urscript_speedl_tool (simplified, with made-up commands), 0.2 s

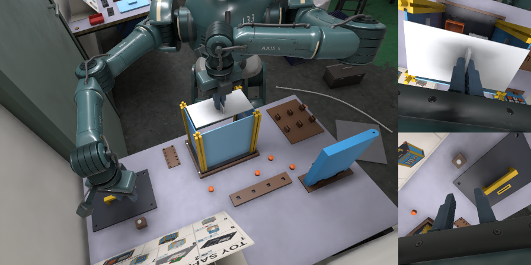R -261 609 232, 0 100 0, -99 0 13, 32. L 8 516 465, -3 100 -1, 93 3 36, 3. Base. Camera 768, -8 81 58, 100 10 0

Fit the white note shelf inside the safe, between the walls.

right: speedl(in_tool([0.000, 0.000, 0.000, 0.00, 0.00, 0.00]), a=5)
right: rq_move(182)
left: speedl(in_tool([0.002, -0.008, 0.003, 0.00, 0.00, 0.00]), a=5)
left: rq_move(255)
set_base([0.000, 0.000, 0.00])
